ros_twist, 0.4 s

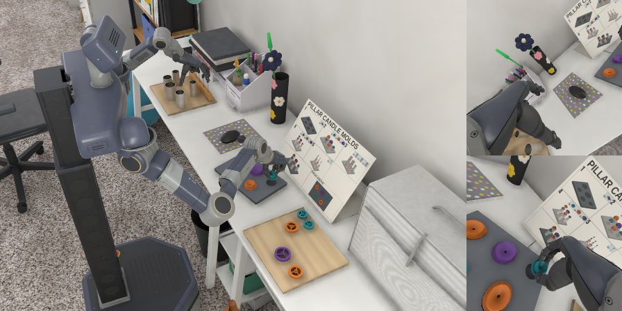R 591 -103 70, 0 1 -100, 92 38 1, 24, tips 15 26 124, 24 65 125, 7 66 125, -10 43 56, -22 42 51. L 416 325 286, 0 0 -100, -100 0 0, 96, tips 15 12 123, 23 -106 124, 6 -106 125, -10 -40 66, -22 -39 60. Base. Camera -19 -1336 1323, 26 72 -65, 94 -35 -1

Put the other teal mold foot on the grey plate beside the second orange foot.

right_twist: {linear: {x: -0.004, y: -0.002, z: -0.074}, angular: {x: -0.02, y: 0.01, z: -0.02}}
right_gripper: {position: 0.009}
right_thumb: {thumb_x: 0.000, thumb_y: 0.000, thumb_z: 0.000}
right_index: {index_x: 0.000, index_y: 0.000, index_z: 0.000}
right_middle: {middle_x: 0.000, middle_y: 0.000, middle_z: 0.000}
right_ring: {ring_x: 0.000, ring_y: 0.000, ring_z: 0.000}
right_little: {little_x: 0.000, little_y: 0.000, little_z: 0.000}
left_twist: {linear: {x: 0.000, y: 0.000, z: 0.000}, angular: {x: 0.00, y: 0.00, z: 0.00}}
left_gripper: {position: 0.096}
left_thumb: {thumb_x: 0.000, thumb_y: 0.000, thumb_z: 0.000}
left_index: {index_x: 0.000, index_y: 0.000, index_z: 0.000}
left_middle: {middle_x: 0.000, middle_y: 0.000, middle_z: 0.000}
left_ring: {ring_x: 0.000, ring_y: 0.000, ring_z: 0.000}
left_little: {little_x: 0.000, little_y: 0.000, little_z: 0.000}
cmd_vel: {linear: {x: 0.000, y: 0.000}, angular: {z: 0.000}}
